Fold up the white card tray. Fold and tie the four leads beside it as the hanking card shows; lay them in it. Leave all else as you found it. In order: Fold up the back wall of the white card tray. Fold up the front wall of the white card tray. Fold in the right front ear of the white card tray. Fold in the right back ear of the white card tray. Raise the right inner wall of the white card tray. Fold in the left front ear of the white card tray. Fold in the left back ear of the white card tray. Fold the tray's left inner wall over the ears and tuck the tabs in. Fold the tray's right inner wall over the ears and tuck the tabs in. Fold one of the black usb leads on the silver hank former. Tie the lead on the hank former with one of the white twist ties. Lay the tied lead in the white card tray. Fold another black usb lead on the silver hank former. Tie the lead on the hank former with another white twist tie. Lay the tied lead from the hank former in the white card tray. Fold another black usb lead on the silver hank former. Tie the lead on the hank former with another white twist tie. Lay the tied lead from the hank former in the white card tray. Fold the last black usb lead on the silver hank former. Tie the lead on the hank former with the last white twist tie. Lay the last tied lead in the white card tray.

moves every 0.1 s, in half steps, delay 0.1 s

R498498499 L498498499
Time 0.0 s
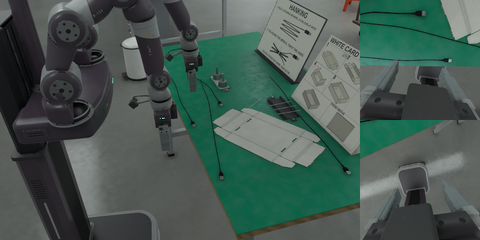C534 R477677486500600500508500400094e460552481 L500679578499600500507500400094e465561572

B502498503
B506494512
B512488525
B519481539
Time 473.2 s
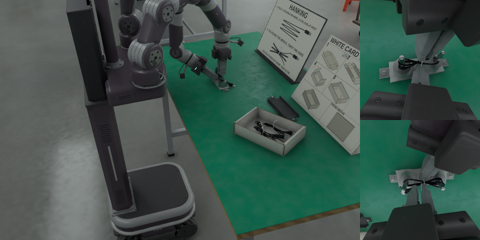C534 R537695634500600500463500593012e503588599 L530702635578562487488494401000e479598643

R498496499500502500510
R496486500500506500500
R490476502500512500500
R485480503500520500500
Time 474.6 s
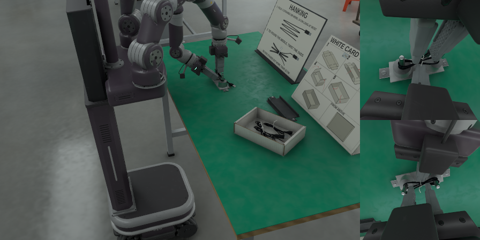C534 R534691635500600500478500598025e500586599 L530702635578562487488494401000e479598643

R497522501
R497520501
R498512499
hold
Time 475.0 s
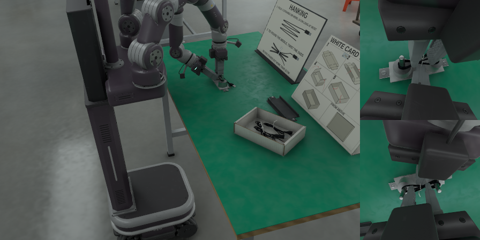C534 R534696635500600500478500598025e501588601 L530702635578562487488494401000e479598643

hold
R498498499500500500475
hold
hold
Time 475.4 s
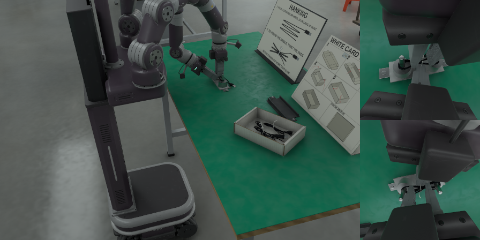C534 R534696635500600500478500598001e501588601 L530702635578562487488494401000e479598643

hold
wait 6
L498498499500500500512
hold
hold
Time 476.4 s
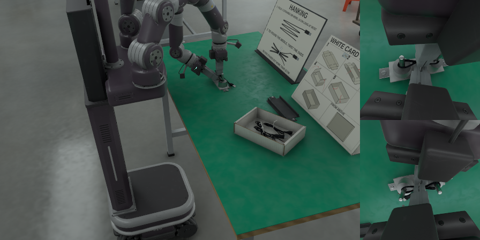C534 R534696635500600500478500598001e501588601 L530702635578562487488494401012e479598643

hold
L494494499
L484486501
L478482504
L477480506500502500503
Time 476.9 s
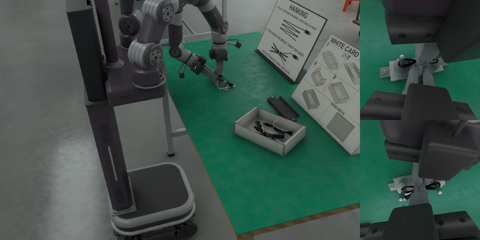C534 R534696635500600500478500598001e501588601 L528701635577562487488494401012e477595643

L479480510502510501518
L482482513505520503500
L482484518507528504515
L481484519508532506500
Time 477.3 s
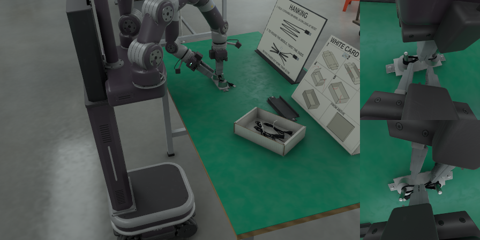C534 R534696635500600500478500598001e501588601 L524697638574564479476497403045e474591650

L481484519508532506515
L481484519508532506500
L486488515504524505500
L492492507504512502500
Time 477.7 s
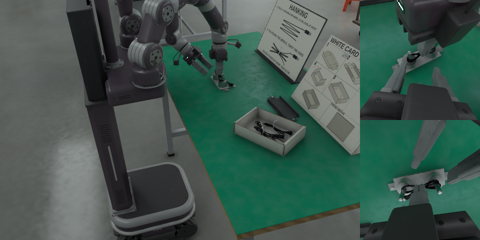C534 R534696635500600500478500598001e501588601 L520694642566568467456499410060e472586659

hold
L499498497
hold
R500498500500524500500
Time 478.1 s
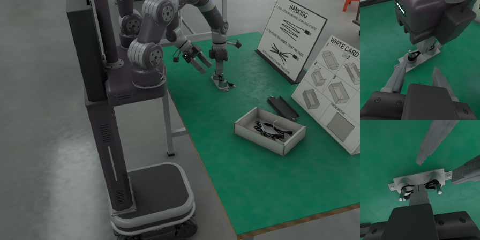C534 R534696635500600500478500598001e501588601 L520694642565568467454500411060e472585659

R500498500500570500500
R501498498500602500500
R499498497498614499500
R501496498498616499500
